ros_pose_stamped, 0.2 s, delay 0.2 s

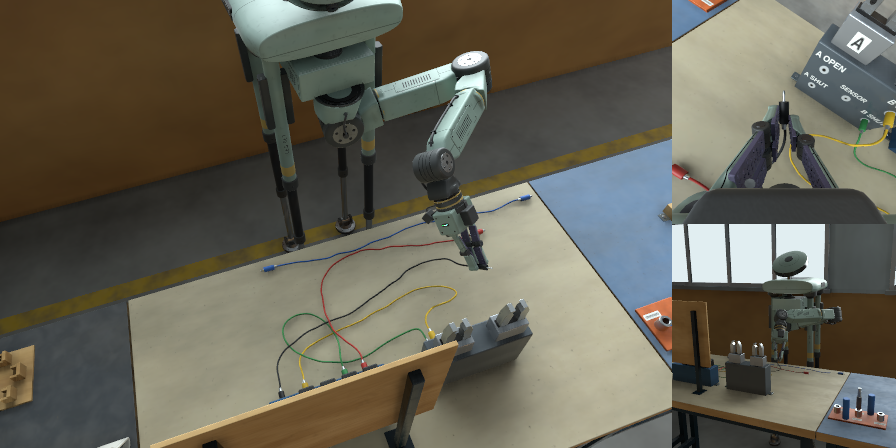R 721 129 130, 64 17 -74, 46 -87 19, 12. Base. Camera 1176 -351 1099, -57 19 -80, 37 93 -4
pose: {position: {x: 0.7211, y: 0.1285, z: 0.1305}, orientation: {x: 0.898, y: 0.258, z: 0.357, w: 0.006}}
gripper: {position: 0.0116}
base: {forward: 0.0000, left: 0.0000, turn_left: 0.000}

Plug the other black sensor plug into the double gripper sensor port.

pose: {position: {x: 0.7377, y: 0.0935, z: 0.1224}, orientation: {x: 0.949, y: 0.147, z: 0.279, w: -0.015}}
gripper: {position: 0.0000}
base: {forward: 0.0001, left: 0.0000, turn_left: 0.000}
